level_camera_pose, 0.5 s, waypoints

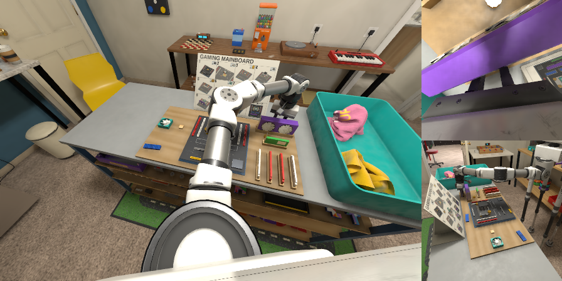R 349 519 539, 0 100 1, -89 0 46, 30. Base. Camera 1370, 0 77 63, 100 0 0
R587630385500600501411500546030 B500500500

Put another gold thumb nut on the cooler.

R587625385500600501411500545000
